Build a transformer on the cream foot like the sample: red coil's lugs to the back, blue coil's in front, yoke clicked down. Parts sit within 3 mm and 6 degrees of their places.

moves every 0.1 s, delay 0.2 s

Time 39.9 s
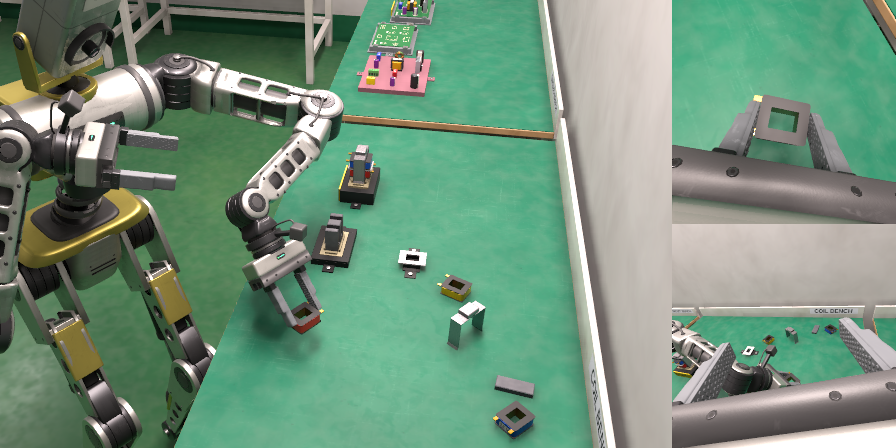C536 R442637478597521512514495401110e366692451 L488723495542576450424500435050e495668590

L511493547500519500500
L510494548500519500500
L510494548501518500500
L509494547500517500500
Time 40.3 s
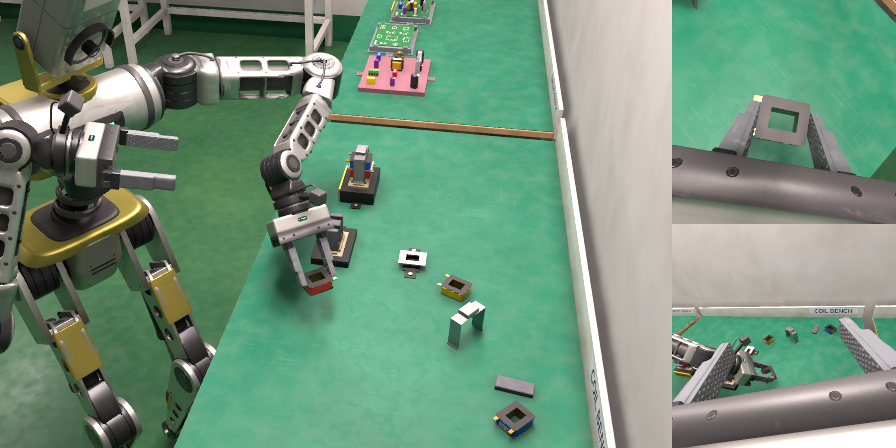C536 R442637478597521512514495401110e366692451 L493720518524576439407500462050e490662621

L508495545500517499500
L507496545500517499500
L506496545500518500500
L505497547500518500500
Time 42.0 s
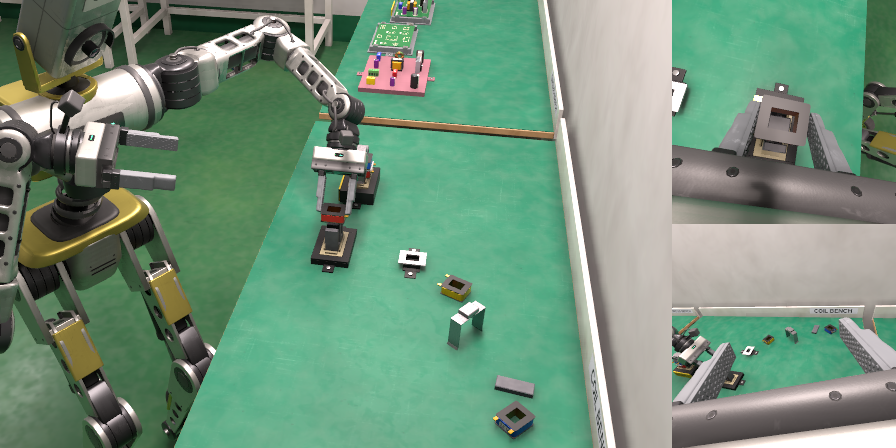C536 R442637478597521512513495401110e366692451 L499720563487575436402500520050e464660653

L500506500
L500508500
L500512500
L500517500
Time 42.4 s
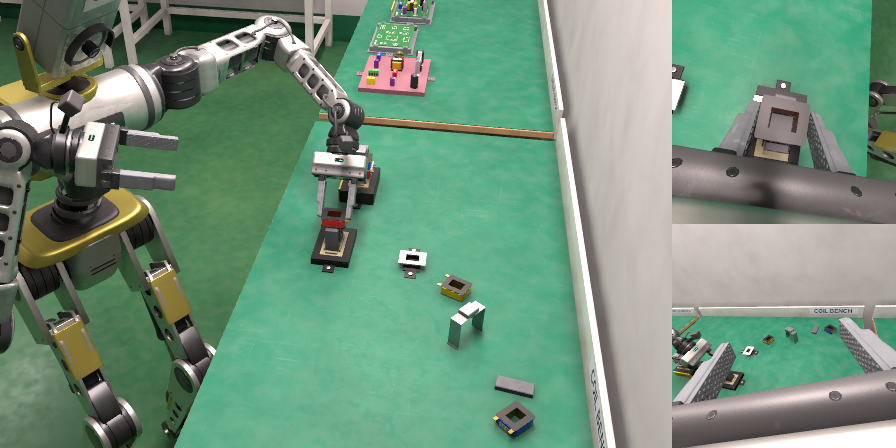C536 R442637478597521512513495401110e366691451 L499723563487575436402500520050e465660653

L500519501501499500500
L500518500
L500513500500500500500
L500507500
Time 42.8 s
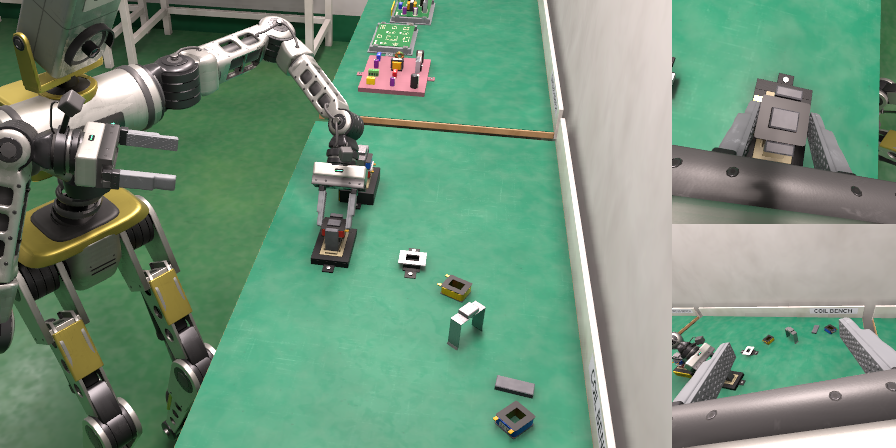C536 R442637478597521512513495401110e366691451 L499730563488576436402500519050e467660651

L500503500
hold
hold
L500500500500500500513
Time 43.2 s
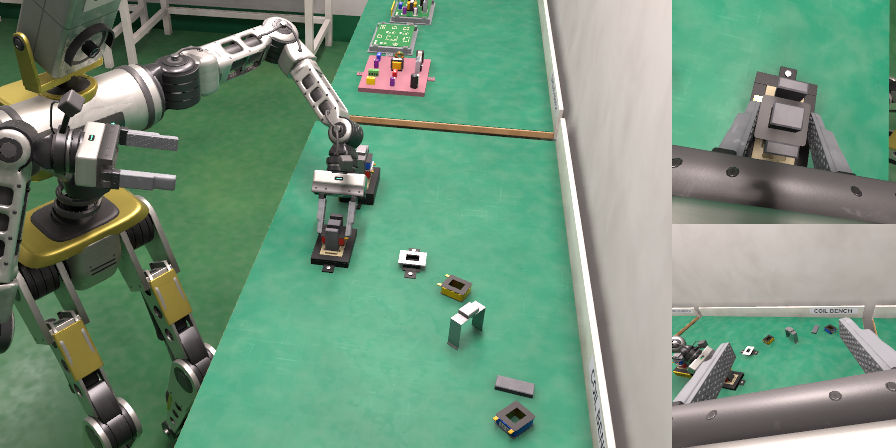C536 R442637478597521512513495401110e366691451 L499733563487576436402500520050e468660650

hold
hold
hold
L500498500
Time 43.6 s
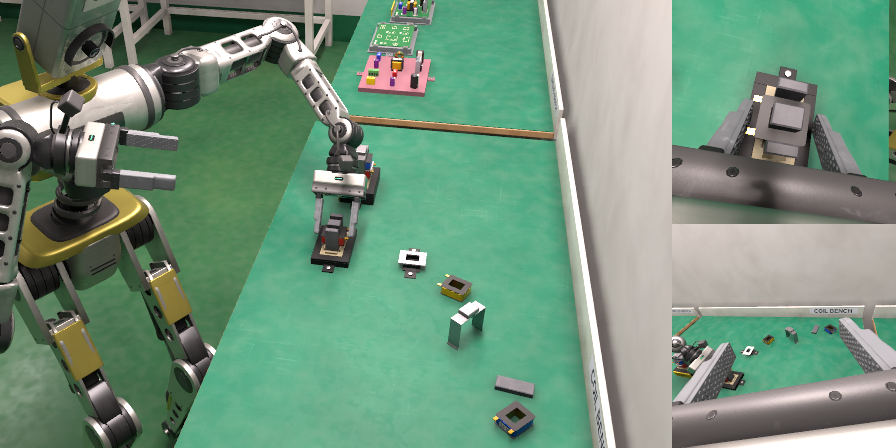C536 R442637478597521512513495401110e366692451 L499733563487576436402500520063e468660650

L500485500
L502471500500500500504
L512464500
L524466499499500500506
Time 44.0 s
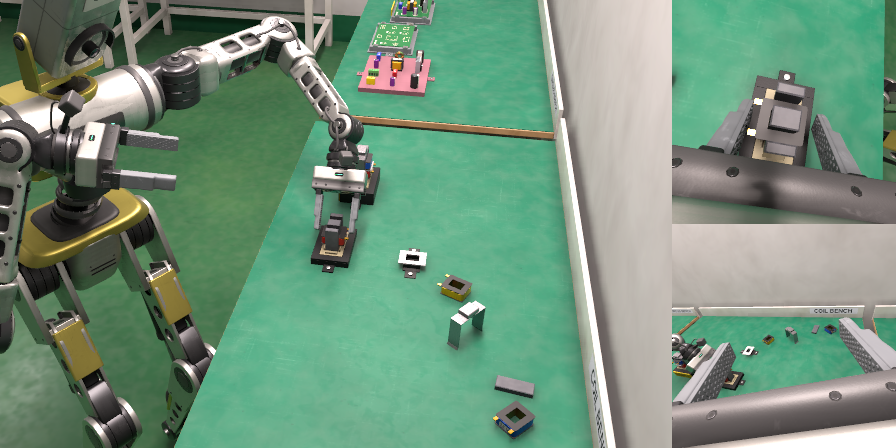C536 R442637478597521512514495401110e366692451 L500725563487576436402500519067e466659652

L538482495498499501500
L549500491498499501505
L554512489498500500500
L553516488497499500506
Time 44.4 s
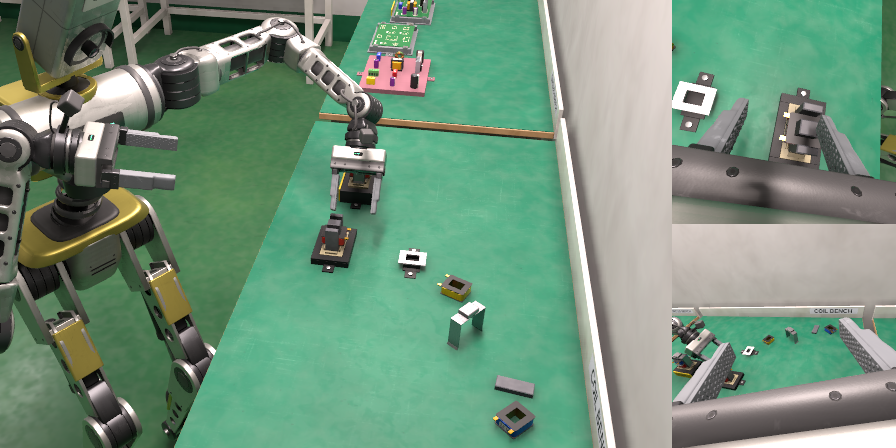C536 R442637478597521512513495401110e366692451 L515718561487574434402500519078e473660646

L550521487e532504459
L545525486498499500500e529506455
L532524488e520508463
L517522492499499499500e512510476
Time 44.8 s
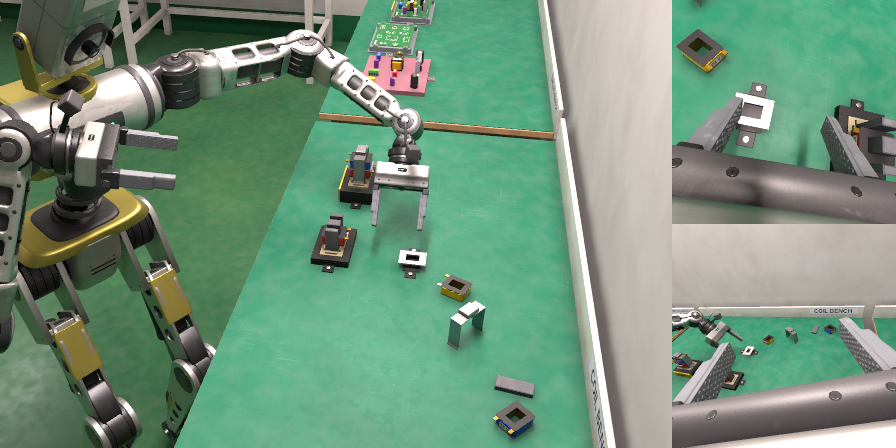C536 R442637478597521512513495401110e366691451 L536727554487571431402499518084e486662628

L506514497
L502505500500499500503
hold
hold
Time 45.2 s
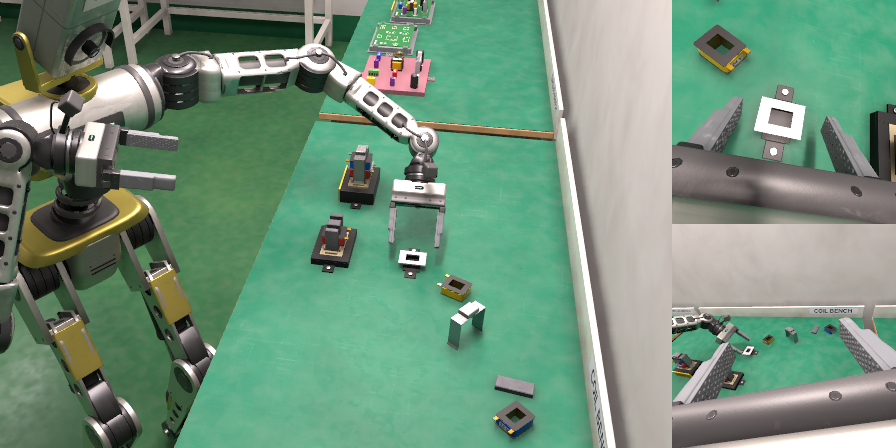C536 R442637478597521512513495401110e366691451 L541732552488571430401500517087e489664621

hold
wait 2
L499509495500501500500
L498517491500502500500
L498518492500502500500
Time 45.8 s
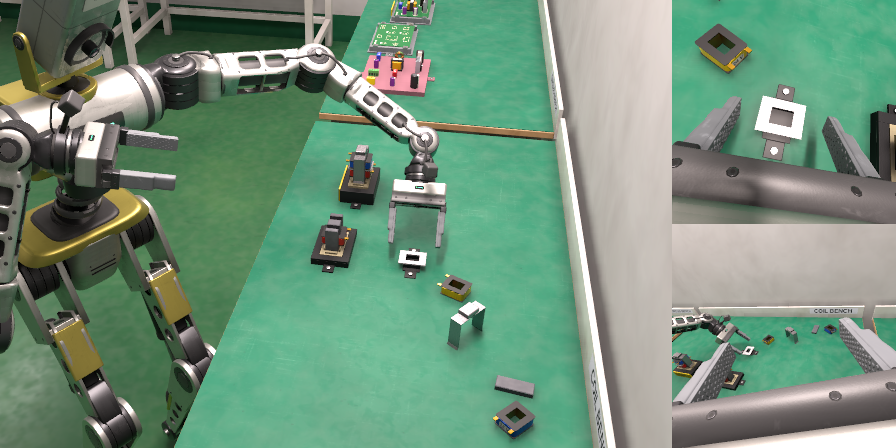C536 R442637478597521512513495401110e366691451 L541734552488571431402500517087e490665620

L499515497
L500509499
hold
L500500500
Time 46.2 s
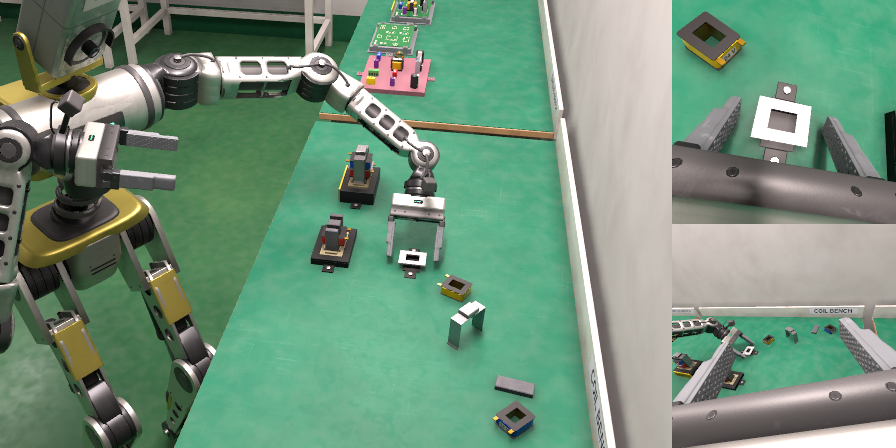C536 R442637478597521512513495401110e366691451 L540740550486571431402500519087e491668617

hold
hold
hold
L500500500500500500463
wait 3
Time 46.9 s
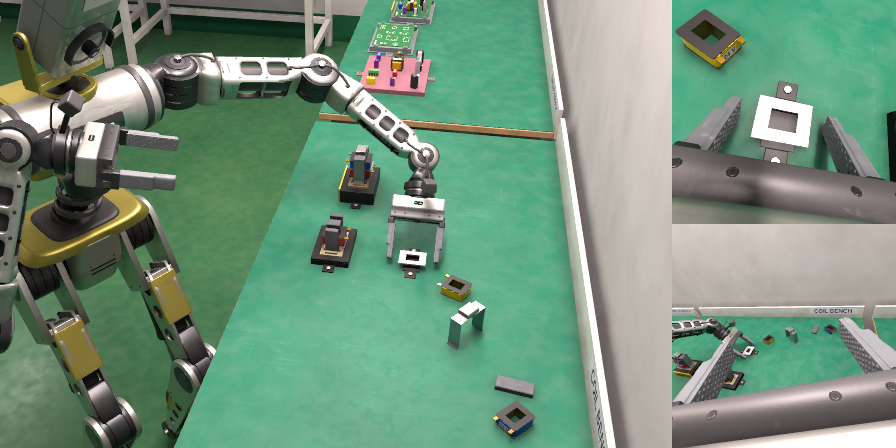C536 R442637478597521512513495401110e366691451 L540740550487571431402500519055e491668617

L499493500
L497481501500500500493
L491470503
L480463507
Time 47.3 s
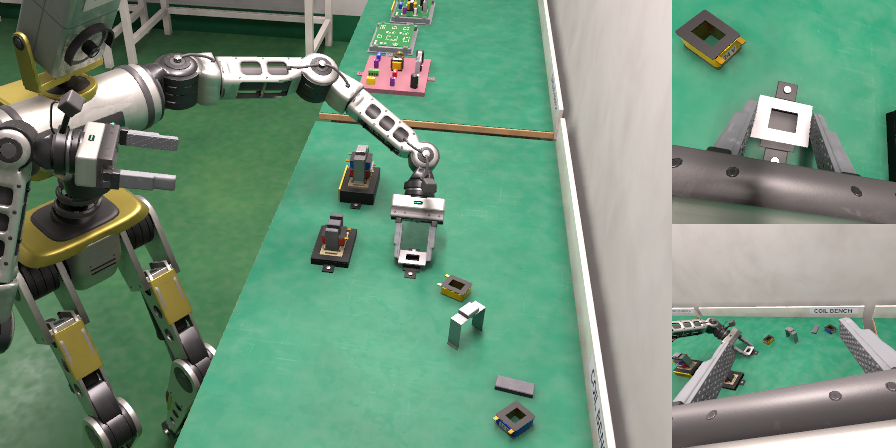C536 R442637478597521512513495401110e366691451 L540736550487571431402500519055e490666619

L469464510
L461469512500501500500
L455477513
L452483514
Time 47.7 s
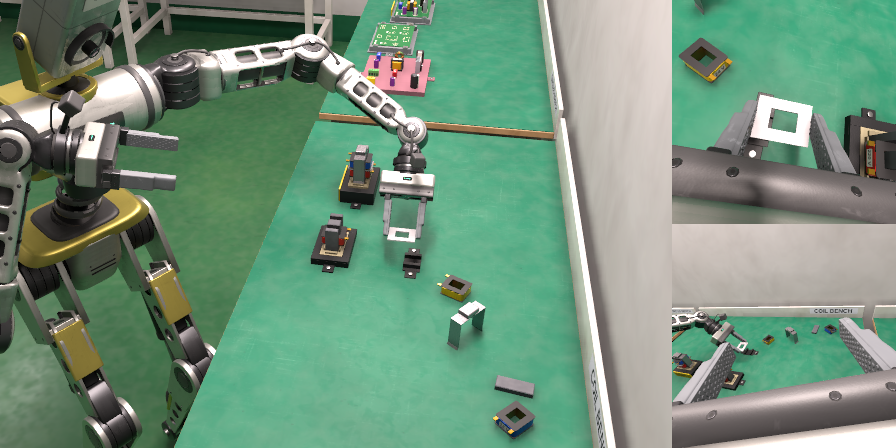C536 R442637478597521512514495401110e366692451 L528722554487571431402501519055e482660635

L451491514
L451499514
L459506512e472503521
L473512508
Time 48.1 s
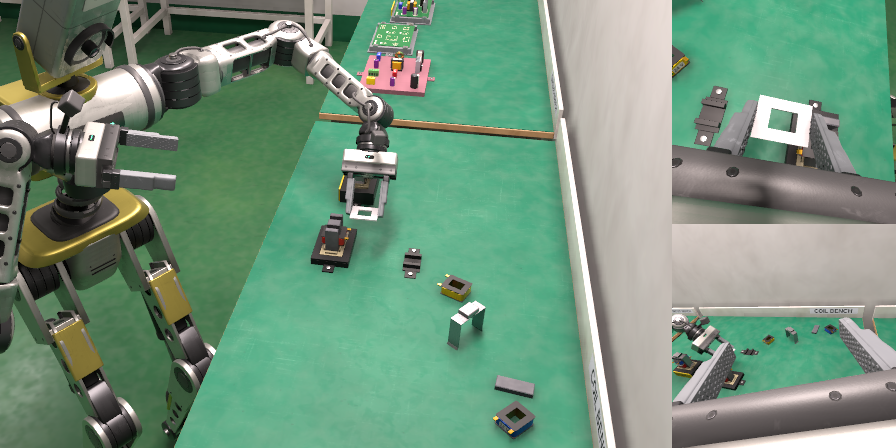C536 R442637478597521512514495401110e366692451 L507717560487571431402501519055e468660650

L486514504
L495511501
L499505500
hold
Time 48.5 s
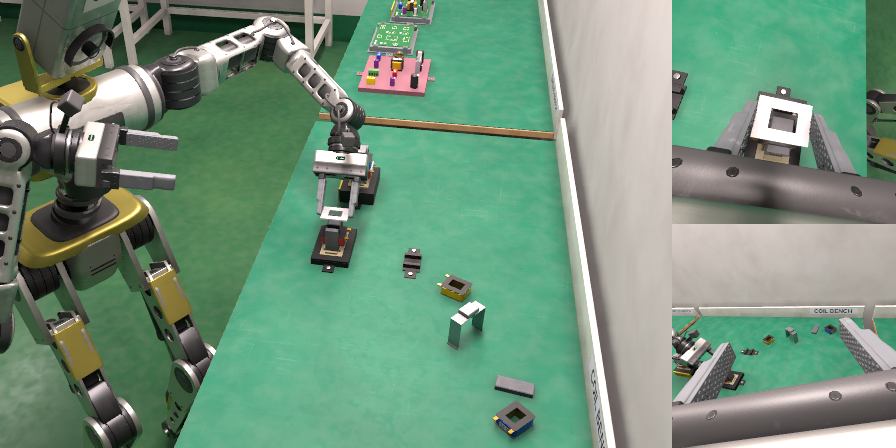C536 R442637478597521512514495401110e366691451 L499722563486571431402500520055e464660654

hold
L501503500
L501506501
L500507501
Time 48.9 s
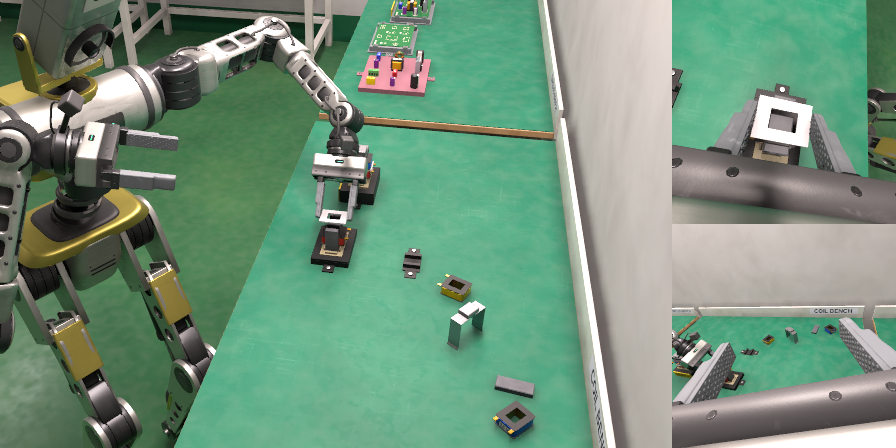C536 R442637478597521512513495401110e366692451 L499723563486571431402500520055e464660653

L500506500
L500507499
L500508500
L500511501
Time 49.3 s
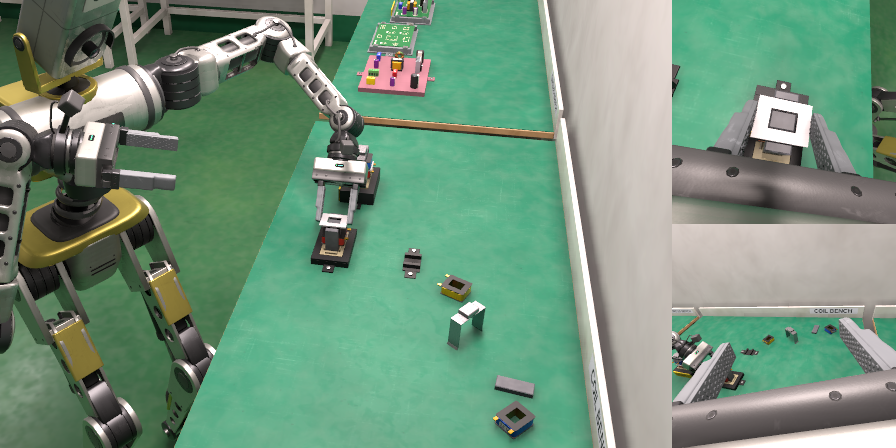C536 R442637478597521512513495401110e366692451 L499727563486571431402500520055e465660653

L501513500
L500511500
L500507500
L500503500
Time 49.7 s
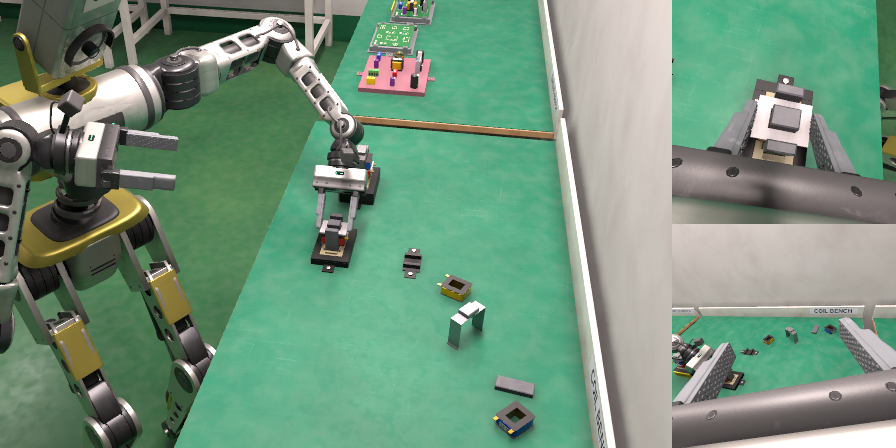C536 R442637478597521512513495401110e366692451 L499731563486571431402500520055e467660651

L500501500
hold
hold
L500501500500500500514
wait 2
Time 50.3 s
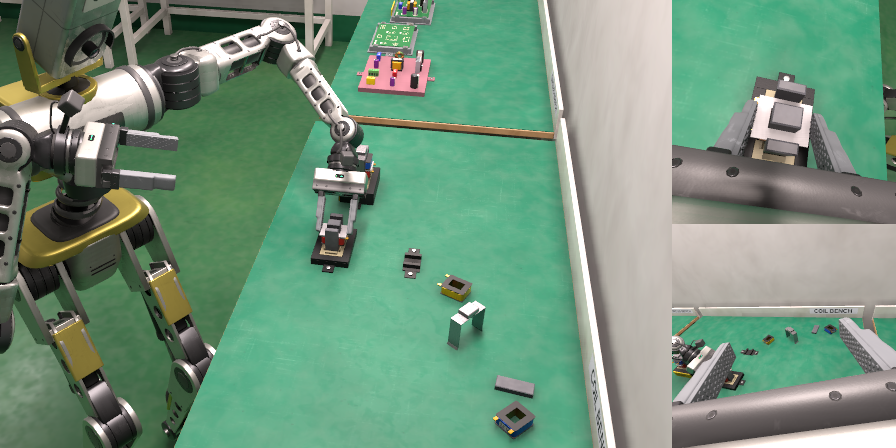C536 R442637478597521512513495401110e366692451 L499732563486571431402500520055e467660651

hold
L500493500
L500481500
L498469501500500500512
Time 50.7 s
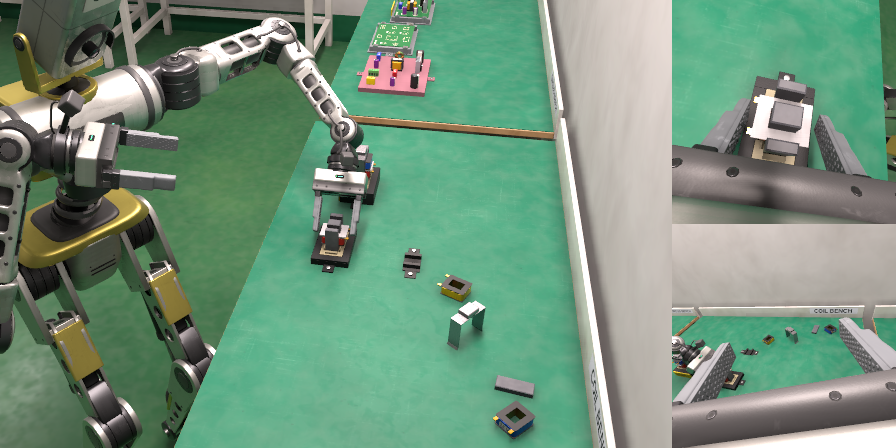C536 R442637478597521512513495401110e366692451 L499732563486571431402500520069e466660651

L495461501
L494458502500500500510e484502509
L493458502e485505509
L492461502500500500507
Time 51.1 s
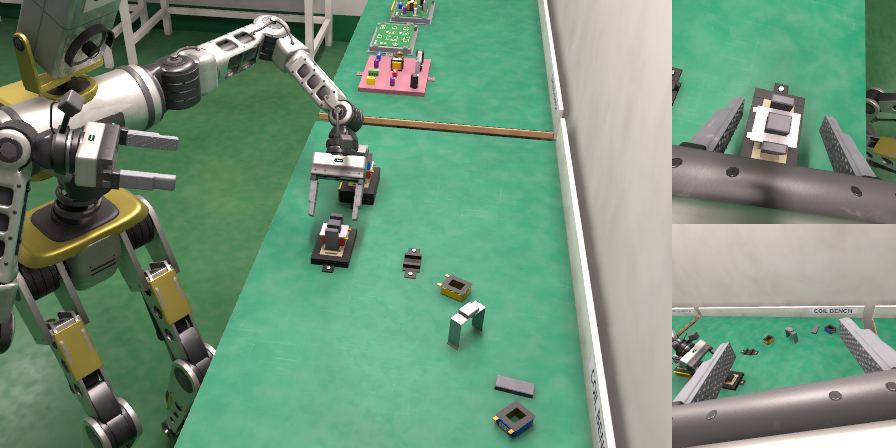C536 R442637478597521512514495401110e366691451 L498715563486571431402500520090e461660656

L492466502
L494475501
L497488500
hold
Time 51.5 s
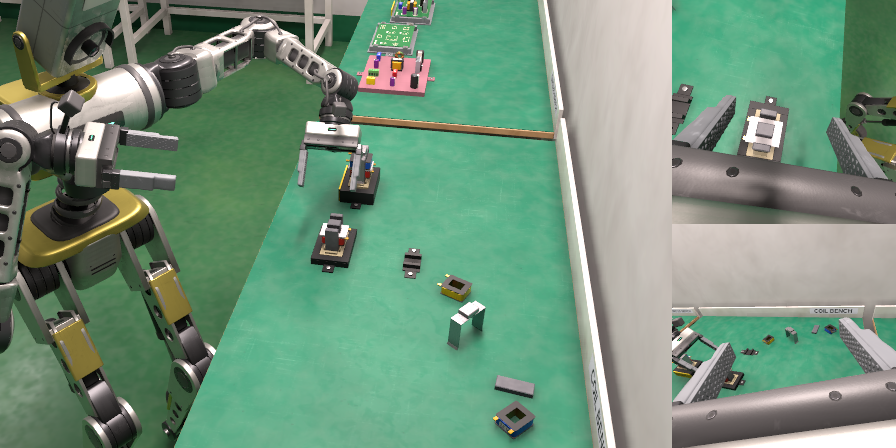C536 R442637478597521512514495401110e366692451 L495701564487571431402501519097e456661658

hold
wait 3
L501501500
hold
hold
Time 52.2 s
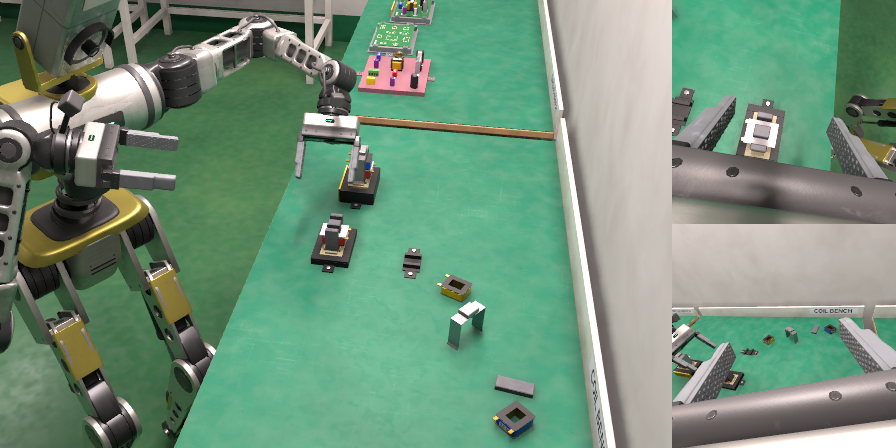C536 R442637478597521512513495401110e366691451 L495700564486571431402500520097e457661658

hold
B504500497
B515500489
B530499478
B543499467
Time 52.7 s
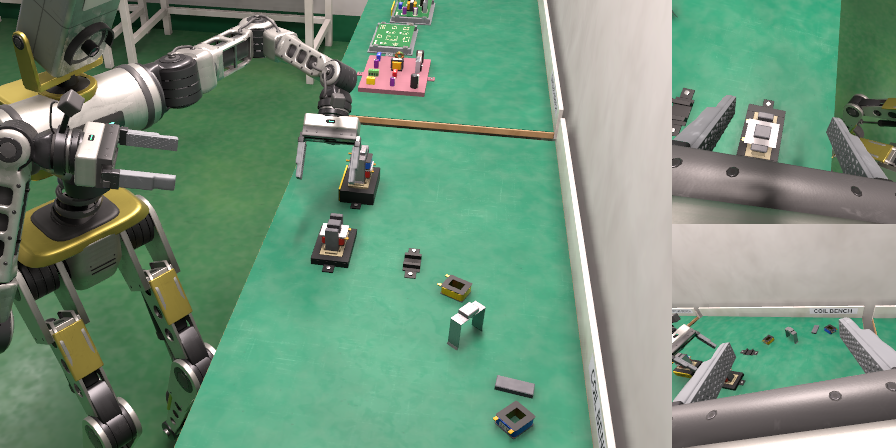C536 R442637476597521511512495401110e366691450 L496700561486571431402501521097e460661655

R501501497 B553498460
B557498457
B556498458
B550498462
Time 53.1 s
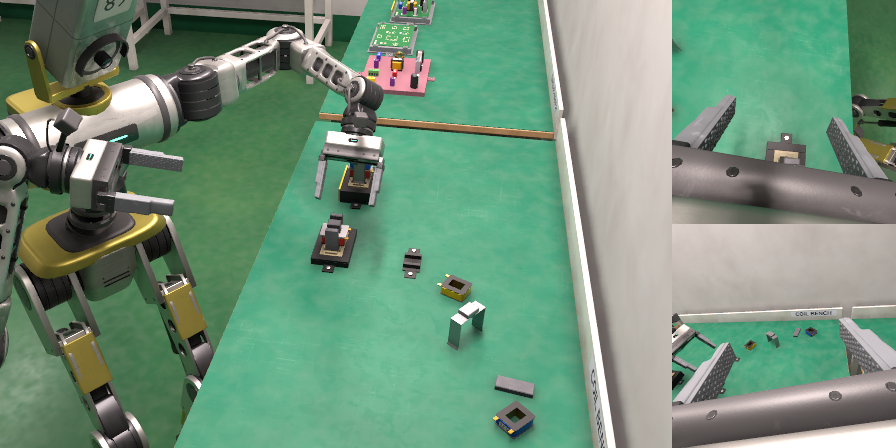C536 R446637455598521501503495400110e368691435 L508700536479571433405500530097e484661629

B539499470
B525499480
B510500492
R499499503
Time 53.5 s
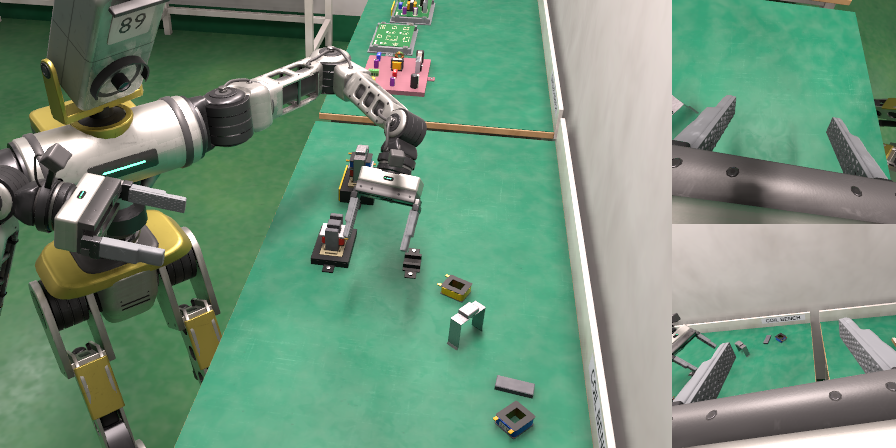C536 R448637432597521491492495400110e368691423 L519700505471571436409500541097e502661605

hold
L500500501
hold
hold
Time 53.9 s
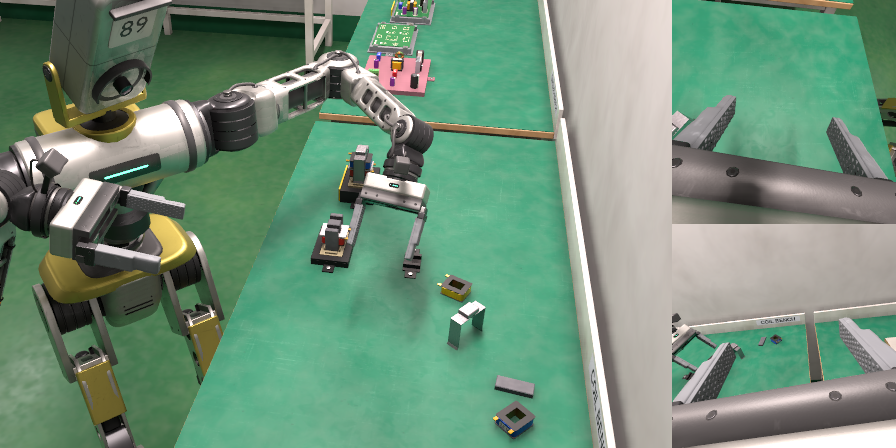C536 R448637433597521491492495400110e368691423 L518700505472571436409500541097e502661605

hold
L512506487500495500500
L524512473499489500497
L531516464499485501500
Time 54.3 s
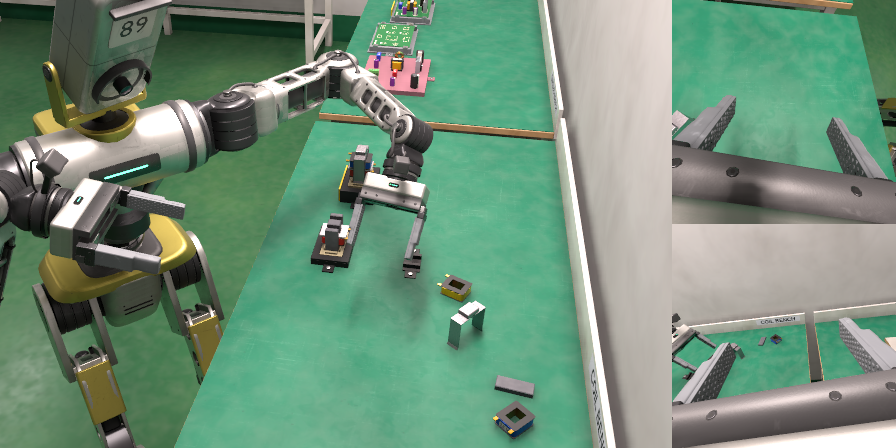C536 R447637432597521491491495400110e368691423 L522702501475571434407500536097e503660604

L533517463499482500500
L534517462498480500500
L535518462498480500500
L535518463498480500500
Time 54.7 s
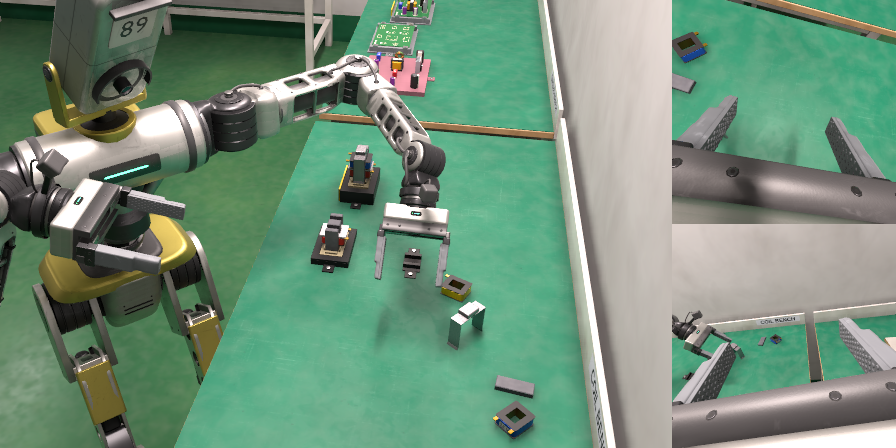C536 R448637432597521491491495400110e368691423 L534708487490570429401500514094e513659592

L535518463498480499496
L535518463499480499500
L535518464499480500500e518503458
L535519464498480500500e515501456
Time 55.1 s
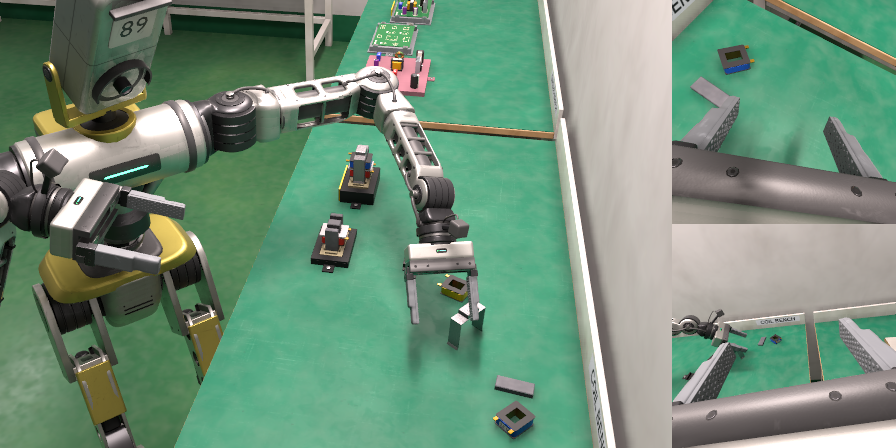C536 R448637432597521491491495401110e368691423 L550717469513568428402500482090e522660577

L535519464498480499497e511505455
L534520465499480499500
L533521467499481499500
L527520474498484499500
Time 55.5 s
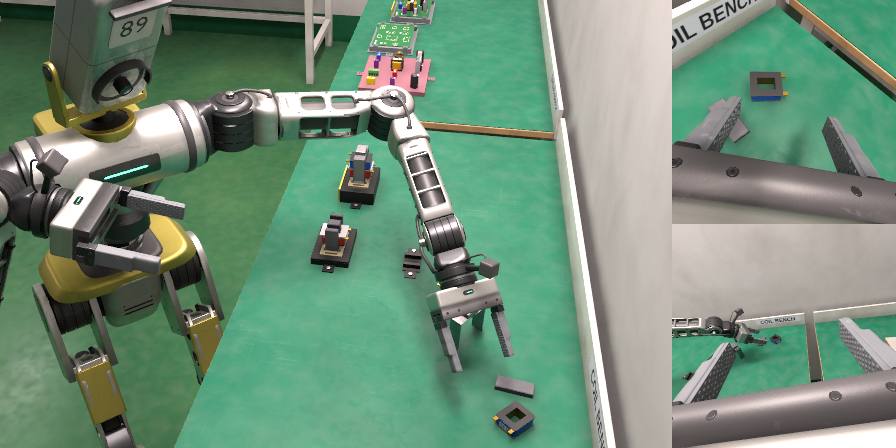C536 R448637432597521491491495400110e368691423 L565726453534567434411500454087e527663557

L519517482499487499500
L511510491500492499500
hold
L501500500
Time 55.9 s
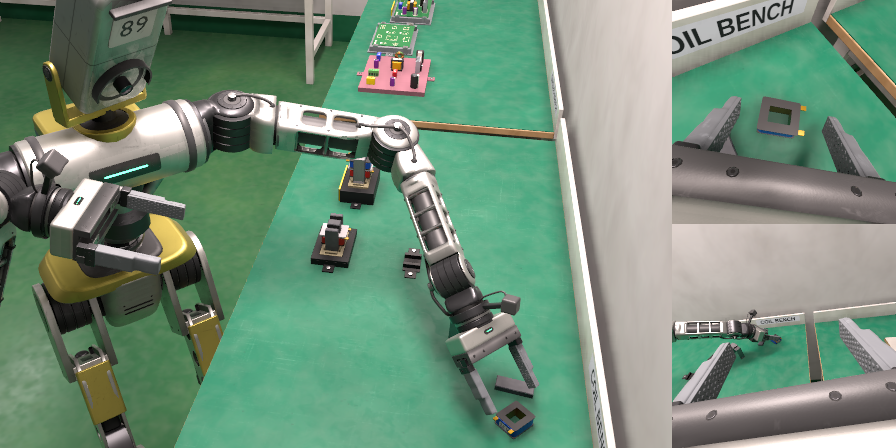C536 R448637432597521491491495400110e368691423 L571732446544566439419500442087e526669544

hold
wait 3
L500499501
hold
hold
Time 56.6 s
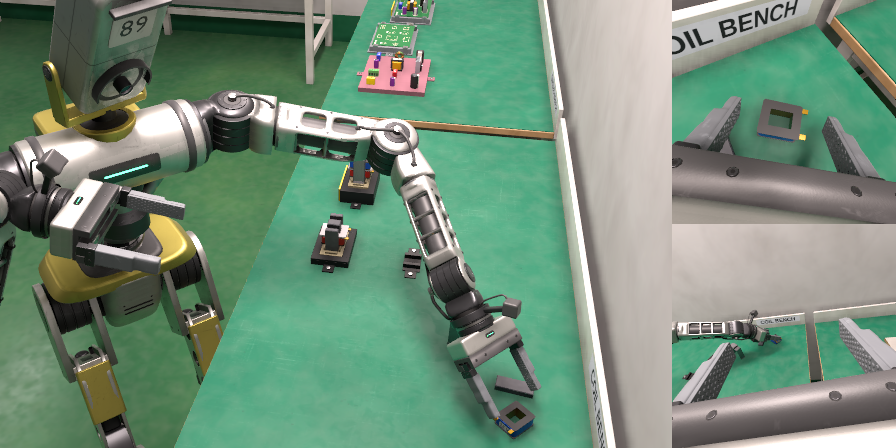C536 R448637432597521491491495400110e368691423 L571732447544566439419500441087e526669544

hold
L503509496
L505517493
L504519494
L503515497
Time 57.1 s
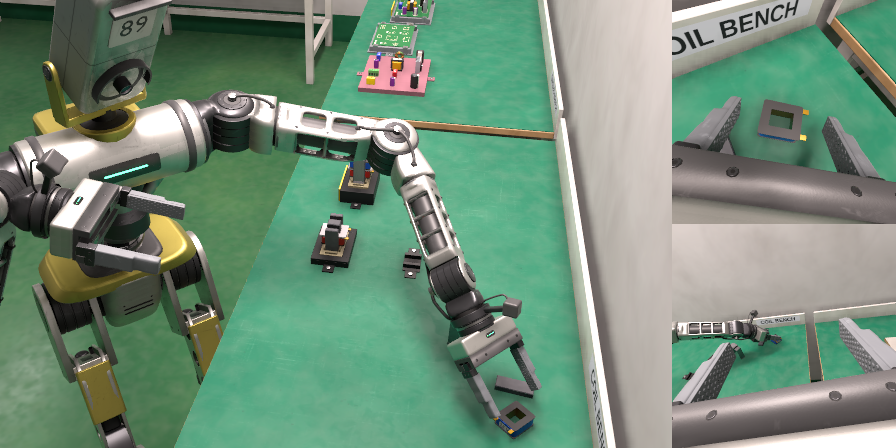C536 R448637432597521491491495400110e368691423 L572734445544566439419500441087e526671541

L501508499499500500500
hold
hold
L500500500500500500460
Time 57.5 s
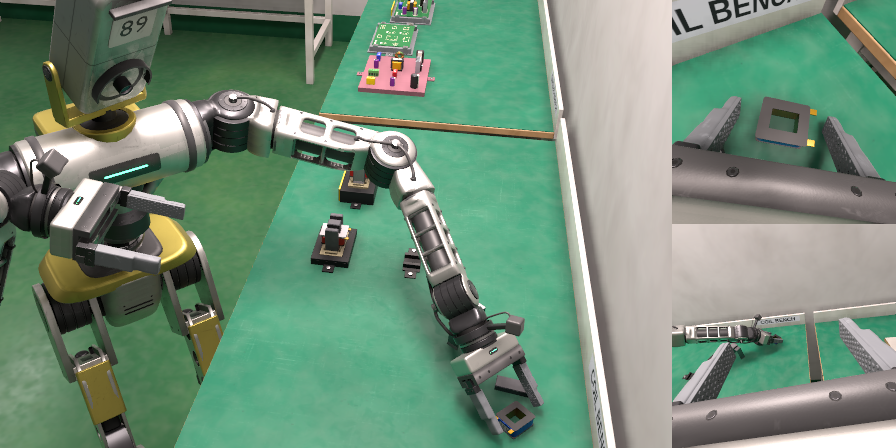C536 R448637432597521491491495400110e368691423 L573739444544565439419500441087e525673539

L500500500500500500460
L500500500500500500471
hold
L500498501
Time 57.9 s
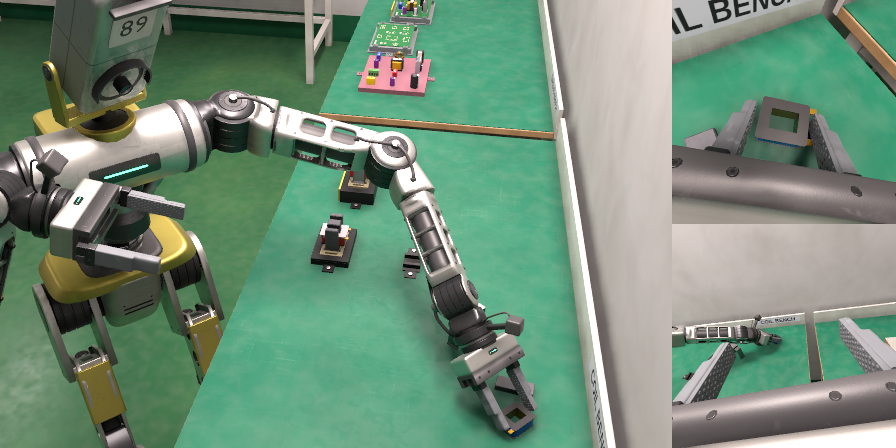C536 R448637432597521491491495400110e368691423 L573739444544565438419500441050e525673539

L497487503500500500492e503490506
L494474505
L487463511
L480458516
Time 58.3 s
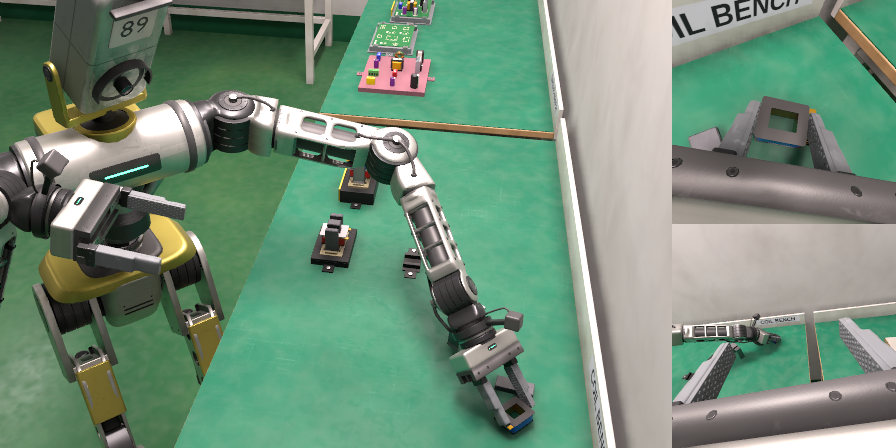C536 R448637432597521491491495400110e368691423 L572734445544565439419500441050e526670542

L476456520
L474457521
L473458522
L473460522
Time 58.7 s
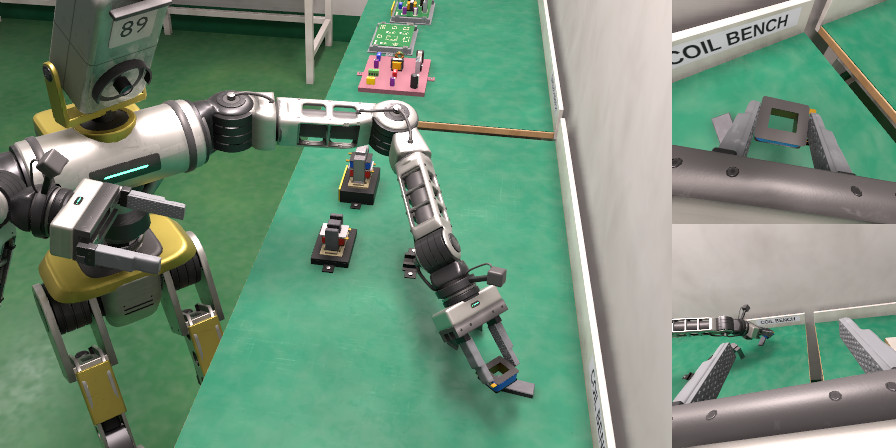C536 R448637432597521491492495400110e368691423 L561714455544565439419500441050e527663557

L474464521
L477470518
L486482510
L495494503
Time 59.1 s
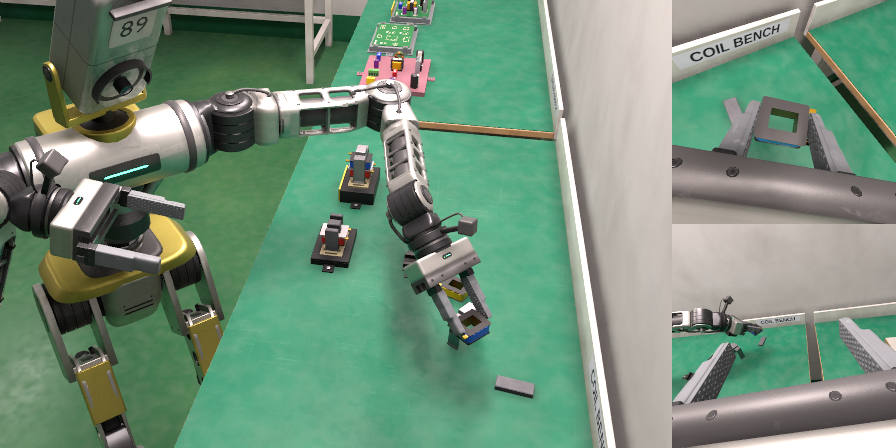C536 R448637432597521491492495400110e368691423 L551700463544565439419500441050e524659569

hold
hold
L500499500 B500500501
B502500511
B505500527
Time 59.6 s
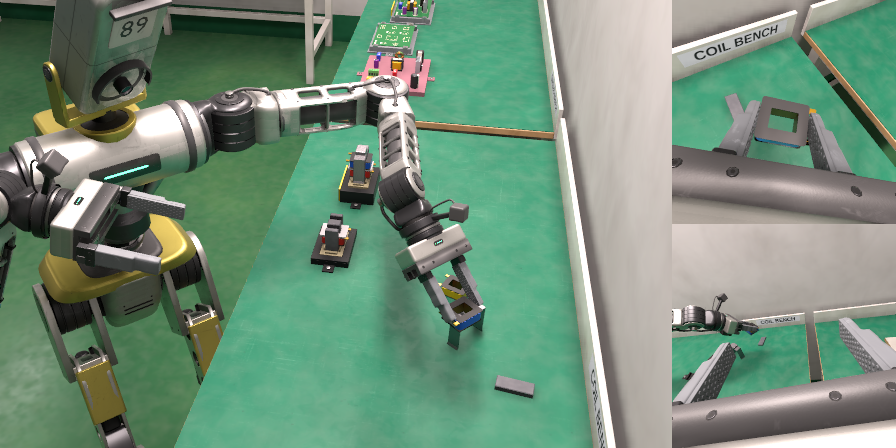C536 R448637432597521491491495400110e368691423 L550699464544565439419500441050e524659570

L501500501 B508500538
B508500535
B505500520
B501500508
